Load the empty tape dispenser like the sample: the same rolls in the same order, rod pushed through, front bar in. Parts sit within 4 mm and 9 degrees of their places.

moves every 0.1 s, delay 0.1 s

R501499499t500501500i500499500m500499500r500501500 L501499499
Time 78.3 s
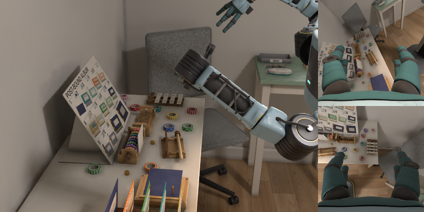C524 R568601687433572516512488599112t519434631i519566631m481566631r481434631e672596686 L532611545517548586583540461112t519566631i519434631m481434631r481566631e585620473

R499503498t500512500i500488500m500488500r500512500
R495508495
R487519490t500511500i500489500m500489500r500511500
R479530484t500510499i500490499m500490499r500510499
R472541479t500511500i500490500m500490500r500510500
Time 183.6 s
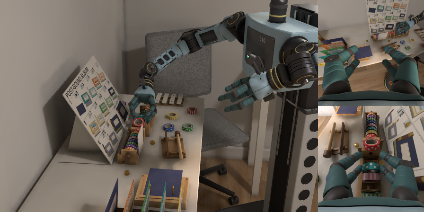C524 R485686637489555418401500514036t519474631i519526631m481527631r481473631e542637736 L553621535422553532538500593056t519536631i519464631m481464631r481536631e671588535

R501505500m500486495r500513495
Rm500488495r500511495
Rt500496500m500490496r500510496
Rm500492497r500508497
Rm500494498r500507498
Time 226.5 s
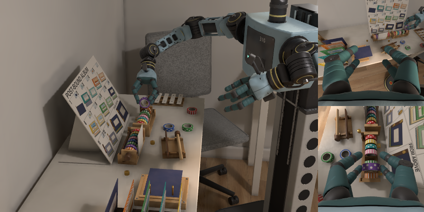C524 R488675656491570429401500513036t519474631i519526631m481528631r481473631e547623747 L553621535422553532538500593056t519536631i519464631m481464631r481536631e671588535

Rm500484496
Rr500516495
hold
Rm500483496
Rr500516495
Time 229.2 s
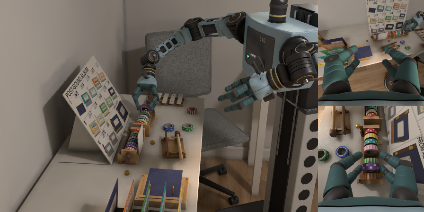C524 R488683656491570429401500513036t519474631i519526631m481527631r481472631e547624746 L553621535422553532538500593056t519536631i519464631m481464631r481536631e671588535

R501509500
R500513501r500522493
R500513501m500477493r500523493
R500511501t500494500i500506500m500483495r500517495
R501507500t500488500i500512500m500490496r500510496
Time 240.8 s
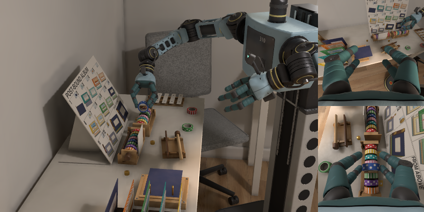C524 R486675646490570429401500513036t519474631i519526631m481528631r481472631e542625742 L553621535422553532538500593056t519536631i519464631m481464631r481536631e671588535

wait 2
Rr500516496
Rm500483496
hold
Rm500483495
Rm500482495r500517495
hold
R501501501
R501504501
R501509501m500481495r500518495
R501515501
R501517501
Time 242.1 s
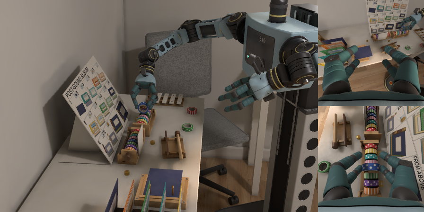C524 R486677646490570429401500513036t519474631i519526631m481527631r481473631e542626742 L553621535422553532538500593056t519536631i519464631m481464631r481536631e671588535

R501516501
R501512500m500480494r500519495
hold
Rr500519494
hold
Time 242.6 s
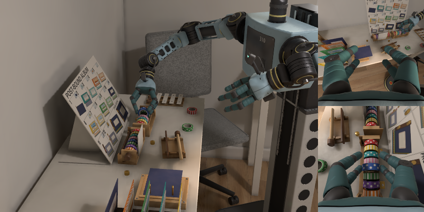C524 R486682646490569429401500513036t519474631i519526631m481527631r481473631e542628741 L553621535422553532538500593056t519536631i519464631m481464631r481536631e671588535

Rm500479494r500520494
R501499501
hold
Rm500479493
hold
Rm500478493r500521494
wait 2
R501502501m500478493
R501505501
R501510500m500477493r500522493
R500513500
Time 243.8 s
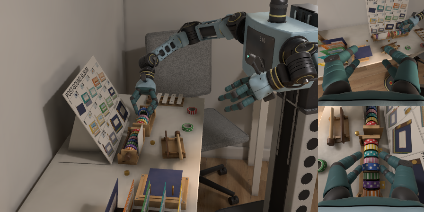C524 R486683646490570429401500514036t519474631i519526631m481527631r481473631e542628741 L553621535422553532538500593056t519536631i519464631m481464631r481536631e671588535

R501513500
R501511500t500494500i500506500m500483494r500516495
R501507501t500488500i500512500m500490497r500509497
Rm500492497r500507497
R500501501m500494498r500506498
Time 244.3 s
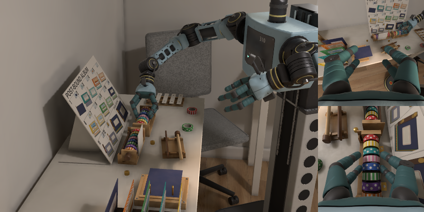C524 R486688646490570429401500513045t519469631i519530631m481527631r481472631e542630740 L553621535422553532538500593056t519536631i519464631m481464631r481536631e671588535

Rm500496498r500504498
Rm500498499r500503499
Rm500499499r500501499
Rm500501500r500499500
Rm500503500r500498500
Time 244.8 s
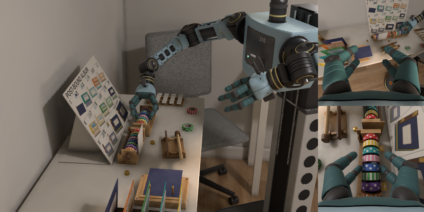C524 R486688646490570429401500513059t519462631i519538631m481529630r481471630e542630740 L553621535422553532538500593056t519536631i519464631m481464631r481536631e671588535

Rm500504500r500497500
Rm500506501r500495501
Rm500507501r500493501
hold
hold
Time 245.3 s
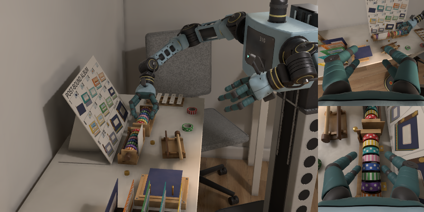C524 R486688646490570429401500513059t519462631i519538631m481534631r481466631e542630740 L553621535422553532538500593056t519536631i519464631m481464631r481536631e671588535

Rm500502500r500498500
hold
R501500500
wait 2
R501494501t500503500i500496500m500495500r500505500
R501487501t500507499i500490499m500490499r500510499
R502477500500501499500t500503500i500496500m500496500r500504500
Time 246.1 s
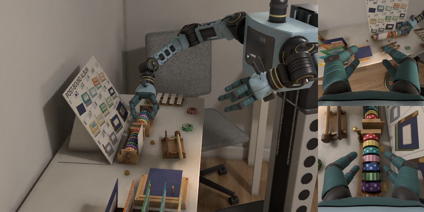C524 R486687646490570429401500514057t519463631i519536631m481536631r481464631e542630740 L553621535422553532538500593056t519536631i519464631m481464631r481536631e671588535

R503470500500503497500t500505500i500496500m500496500r500504500
R507469498499507490500t500505500i500495500m500496500r500504500e499485505
R512472496499513484500t500505500i500495500
R517480494499519476500t500505500i500495500m500496500r500505500
R521486492498523470500t500505500i500496500m500496500r500504500
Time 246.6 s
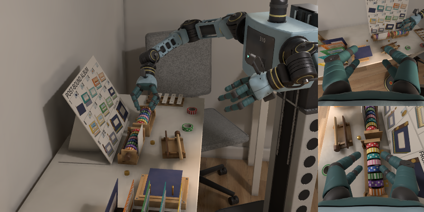C524 R488677645491570429403511522041t519471631i519528631m481529631r481472631e542625742 L553621535422553532538500593056t519536631i519464631m481464631r481536631e671588535

R523492491498526466500t500503499i500495499m500495499r500505499
R524494490498528464500t500510497i500483495m500484496r500516496
R524496489499529463500t500503499i500495499m500495499r500505499
R523496489499529464500t500509498i500487496m500488497r500512497
R523497488499529464500t500496502i500508502m500507502r500493502
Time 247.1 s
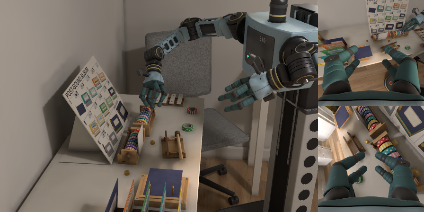C524 R497674641498571429432551552021t519480629i519517629m481518629r481482629e542623742 L553621535422553532538500593056t519536631i519464631m481464631r481536631e671588535

R522497488499530465500
R521498488500530464500t500494502
R520499488500530465500
R520499488500530465500i500502501
R519500488500531465500
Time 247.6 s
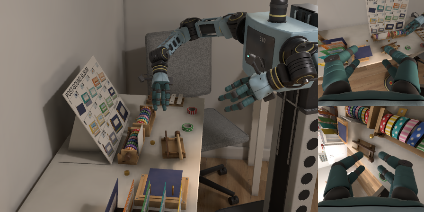C524 R505673637503570428487571569032t519476631i519524631m481524631r481476631e541623742 L553621535422553532538500593056t519536631i519464631m481464631r481536631e671588535

R518501488501531465500
R517502489501531465500
R517503489501531466500
R516504489501532466500e496499496
R515505489501532466500
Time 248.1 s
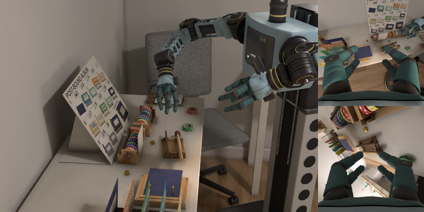C524 R512674632505568427548562562033t519476631i519525631m481524631r481476631e541624741 L553621535422553532538500593056t519536631i519464631m481464631r481536631e671588535

R514506489501532466500
R514508490501532467500
R514510490502532467500
R513511491502531468500
R512513491501530469500
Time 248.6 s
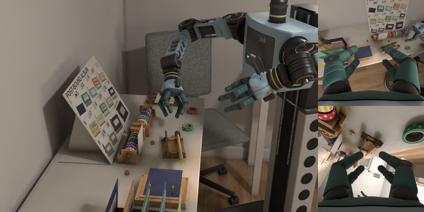C524 R517677627504567426591529531033t519476631i519525631m481524631r481476631e539624739 L553621535422553532538500593056t519536631i519464631m481464631r481536631e671588535

R510516492501525475500
R507518492500519481500
R505517494500511489500
R503514495
R502509498500502498500
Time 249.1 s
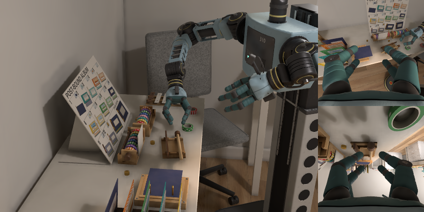C524 R520683624502567426600501504033t519476631i519525631m481524631r481476631e538628737 L553622535422553532538500593056t519536631i519464631m481464631r481536631e671588535

R501505499
hold
hold
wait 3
R501501495
R501504490
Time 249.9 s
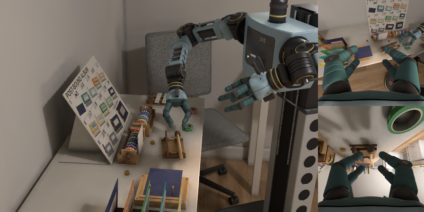C524 R520685623502567426600500503033t519476631i519525631m481524631r481476631e538629736 L553622535422553532538500593056t519536631i519464631m481464631r481536631e671588535

R500509486
R500514486
R500515490
R501513494
R501508497
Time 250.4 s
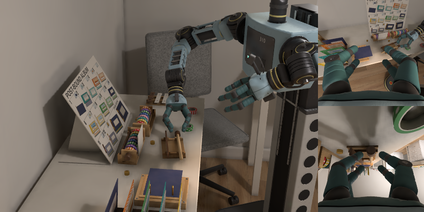C524 R520689619503567426600499503033t519476631i519525631m481524631r481476631e536632731 L553622535422553532538500593056t519536631i519464631m481464631r481536631e671588535

hold
hold
Rt500505500i500495500m500496500r500504500
hold
Rt500505500i500495500
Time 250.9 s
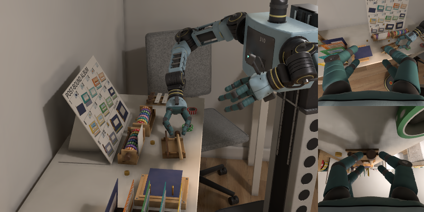C524 R520691618502567426600500503031t519477631i519524631m481524631r481476631e536633730 L553622535422553532538500593056t519536631i519464631m481464631r481536631e671588535

Rt500505500i500495500m500496500r500504500
Rt500505500i500495500m500496501r500504501
Rt500505500i500495500
Rt500499500i500499500m500496500r500504500
Rt500499500m500495500r500505500
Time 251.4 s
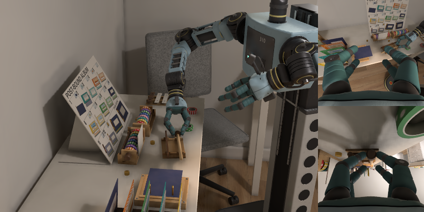C524 R520691618502567426600500503019t519484631i519519632m481518631r481482631e536633730 L553622535422553532538500593056t519536631i519464631m481464631r481536631e671588535

R501500501m500494500r500506500
Ri500500499m500495500r500505500
Rt500505498i500492497m500495498r500505498
Rt500514494i500479491m500483491r500517491
Rt500522490i500468484m500473484r500527484
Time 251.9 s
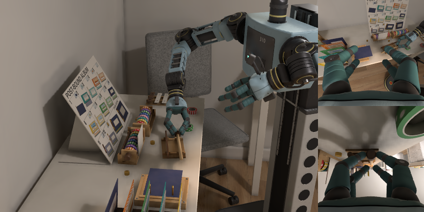C524 R520691618502567426600500503019t519483631i519518631m481511631r481489631e536633730 L553622535422553532538500593056t519536631i519464631m481464631r481536631e671588535

Rt500523489i500466481m500474483r500526483
hold
hold
R501495501
R501489501
R502479505
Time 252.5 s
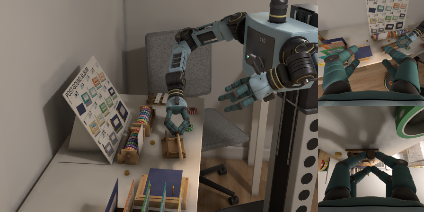C524 R520691618502567426600500503015t519485630i519516631m481505628r481495628e536633730 L553622535422553532538500593056t519536631i519464631m481464631r481536631e671588535

R505470510e502483513
R512462524500501500500
R519457538500502500500
R526455554
R529455565499503500500
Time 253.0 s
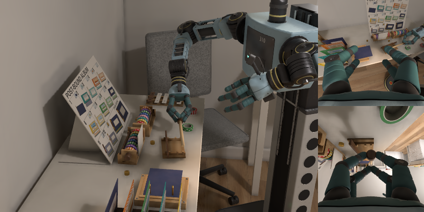C524 R524678625501567426600500501015t519485630i519516631m481505628r481495628e539627737 L553622535422553532538500593056t519536631i519464631m481464631r481536631e671588535

R524461573
R516470578499503499500
R504481583499503499500
R494490587499503499500e579458527
R487495590499503500500e573469516
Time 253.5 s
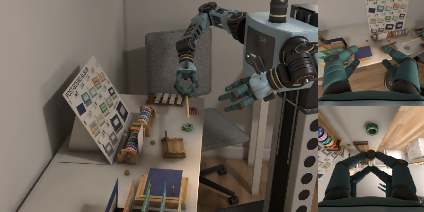C524 R530666655498567426600500497015t519485630i519516631m481505628r481495628e564609759 L553621535422553532538500593056t519536631i519464631m481464631r481536631e671588535

R483498591499503500500e564479509
R482498592498503500500e554488504
R481500591498503500500e540493501
R477506587498503500500e521500500
R471515580499503500500e503506501
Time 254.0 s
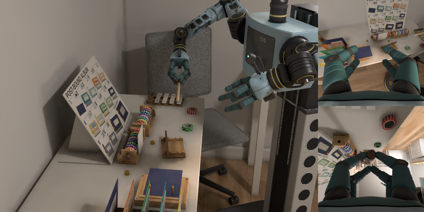C524 R524665690495566425600500493015t519485630i519516631m481505628r481495628e589600763 L553621535422553532538500593056t519536631i519464631m481464631r481536631e671588535

R461528569500503500500
R453540559500503500500
R450546546500503500500
R452546534501503500500
R462538518501503501500
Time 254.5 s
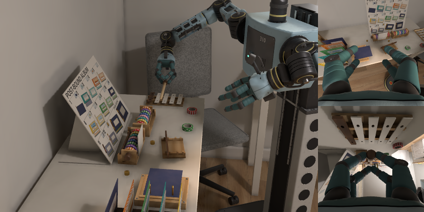C524 R508677714493564424599499489015t519485630i519516631m481505628r481495628e581605763 L553621535422553532538500593056t519536631i519464631m481464631r481536631e671588535

R473529504
R484519496
R491511493
R496505494
hold
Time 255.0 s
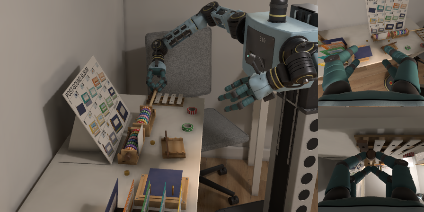C524 R499687716491565424599500487015t519485630i519516631m481505628r481495628e568610760 L553621535422553532538500593056t519536631i519464631m481464631r481536631e671588535

R500501499
hold
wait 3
R499499499
R497499498
R495500496
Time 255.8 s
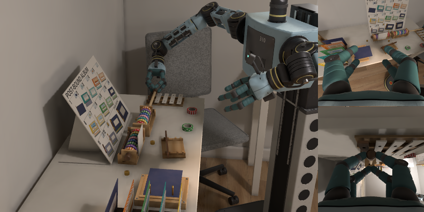C524 R498687715490565425599500487015t519485630i519516631m481505628r481495628e568610760 L553621535422553532538500593056t519536631i519464631m481464631r481536631e671588535

R494500495
R495500495
R497499495
R498499495
R499499494
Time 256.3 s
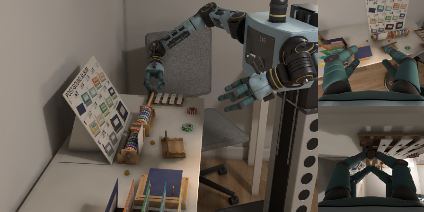C524 R496687714490565425599500487015t519485630i519516631m481505628r481495628e566611759 L553621535422553532538500593056t519536631i519464631m481464631r481536631e671588535

R500499494
R500499494
R499499496500499500500
hold
R499499499
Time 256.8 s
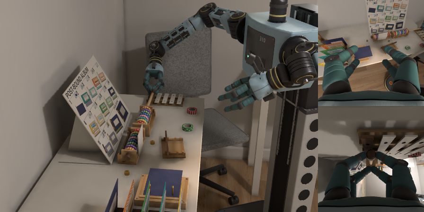C524 R495687712490565425599500487015t519485630i519516631m481505628r481495628e565611759 L553621535422553532538500593056t519536631i519464631m481464631r481536631e671588535

hold
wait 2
R500499497
R500499495
R500499493
R500499491
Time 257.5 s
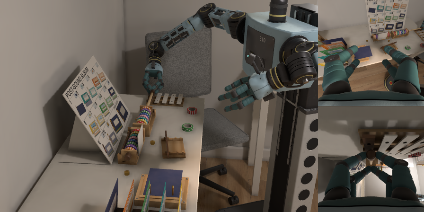C524 R495687712491565425599500488015t519485630i519516631m481505628r481495628e565611759 L553621535422553532538500593056t519536631i519464631m481464631r481536631e671588535

hold
hold
R500499494500500500500
hold
R500499494
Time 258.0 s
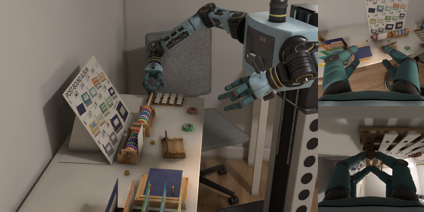C524 R495687711491565425599500488015t519485630i519516631m481505628r481495628e565611759 L553621536422553532538500593056t519536631i519464631m481464631r481536631e671588535

hold
hold
R500499493
hold
R500499492
hold
hold
R500500493
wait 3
R500499495
R500499497t500516493i501473487m500482489r500518489
R501499499t500506498i500490497m500494497r500506497
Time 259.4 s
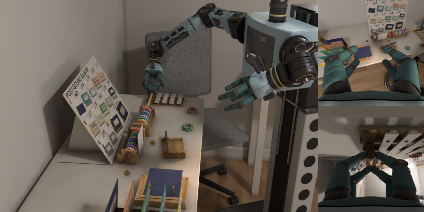C524 R495687711491566425599500488015t519485630i519516630m481505628r481495628e565611759 L553621536422553532538500593056t519536631i519464631m481464631r481536631e671588535

R501500500t500499500i500501500m500501500r500499500
R501500500t500497500i500503500m500503500r500497500
R501500500t500495500i500505500m500505500r500495500
Rt500492501i500507500m500512502r500487502
Rm500513502r500487502
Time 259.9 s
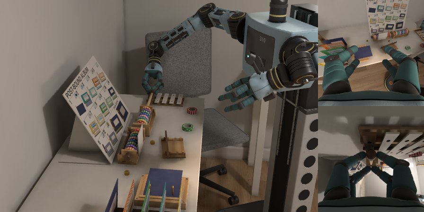C524 R495687710491565425599500488022t519481630i519520631m481508628r481492628e564611759 L553621535422553532538500593056t519536631i519464631m481464631r481536631e671588535

R501499502t499498500i500502500m500511502r500489502
R501499503m500507501r500493501
R502498505t500501500m500504501r500496501
R502498506500501500500
hold
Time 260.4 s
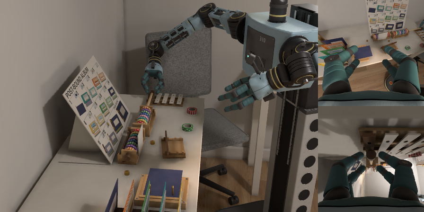C524 R495687711491565425599500488031t518477631i519524631m481522630r481478630e565611759 L553621535422553532538500593056t519536631i519464631m481464631r481536631e671588535

Rr500499500
R501499501m500501500
hold
hold
R502500504
R503500507
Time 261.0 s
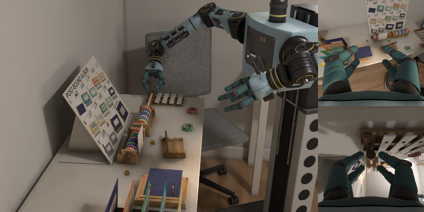C524 R495687713490565425599499487031t519477631i519524631m481523631r481477631e565611759 L553621535422553532538500593056t519536631i519464631m481464631r481536631e671588535

R504501511
R505501511
R504501509
hold
hold
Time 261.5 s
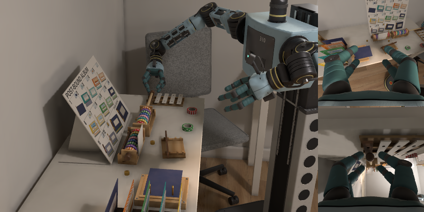C524 R496687716490565425599499487031t519477631i519524631m481523631r481477631e566610759 L553621535422553532538500593056t519536631i519464631m481464631r481536631e671588535

Rt500505500i500495500m500496500r500504500
hold
Rt500505500i500495500m500496500r500504500
Rt500505500i500495500m500496500r500504500
Rt500505500i500495500m500496500r500504500
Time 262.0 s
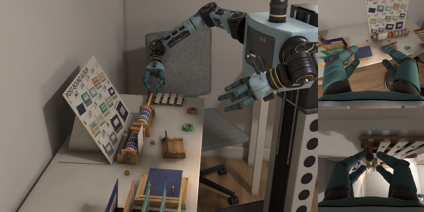C524 R496687717490565425599499487021t519482631i519519631m481520631r481481631e566610759 L553621535422553532538500593056t519536631i519464631m481464631r481536631e671588535

Rt500505500i500495500m500496500r500504500
Rt500505500i500495500m500496500r500504500
Rt500505500i500495500m500496500r500504500
Rt500505500i500495500m500496500r500504500
Rt500505500i500495500m500496500r500504500
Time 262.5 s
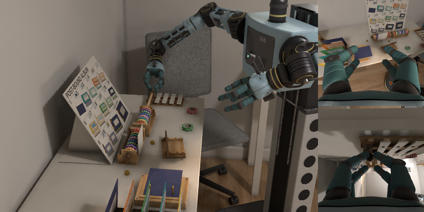C524 R496687716490565425599499487006t519490631i519512631m481514631r481486631e566610759 L553621535422553532538500593056t519536631i519464631m481464631r481536631e671588535

Rt500505500i500495500m500496500r500504500
Ri500495500m500496500r500504500
Ri500495500m500498500r500502500
R500499497t500506497i500491496m500492497r500508497
R500499495t500505498i500494497m500496498r500504498
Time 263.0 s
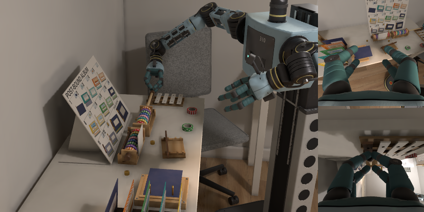C524 R496687716490565425599499487000t519494632i519507632m481509631r481491631e566610759 L553621535422553532538500593056t519536631i519464631m481464631r481536631e671588535

R500499491
R499500488
R499500486
R499499483t499511495i500483491m500487494r500513494
R499499480t498517490i500472482m500476486r500524486
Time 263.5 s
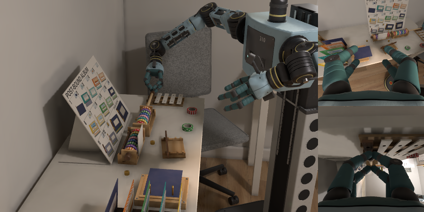C524 R496687715490566425599499486000t520496630i519508631m481507629r481493629e566610759 L553621536422553532538500593056t519536631i519464631m481464631r481536631e670588535

R498498478t498513493i500477487m500482490r500518490
R498498479t498509496i500483492m500489495r500511495
R499498481t498504499i500489496m500495498r500505498
Rt498503499i500490496m500496498r500504498
R499499489t498504499i500489495m500495498r500505498
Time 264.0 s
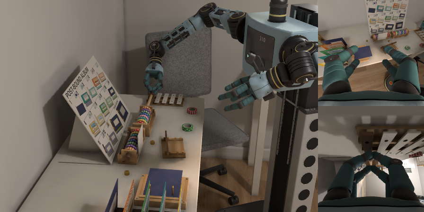C524 R495687710490566426599500486000t520498630i519508632m481506630r481494630e565611759 L553621536422553532538500593056t519536631i519464631m481464631r481536631e671588535

Rt498505498i500487494m500493497r500507497
R500499492i500486493m500492496r500508496
Rt498507497i500485493m500491496r500509496
Ri500484492m500489495r500510495
Rt498508496i500482491m500488494r500512494
Rt498509496i500481491m500487494r500513494
Ri500480490m500486493r500514493
Rt498510495i500479489m500485492r500515492
R500499491t498511494i500478488m500484491r500516491
R500499488t498512494i500477487m500483490r500517490
R499499482t498509496i500481490m500487493r500513493
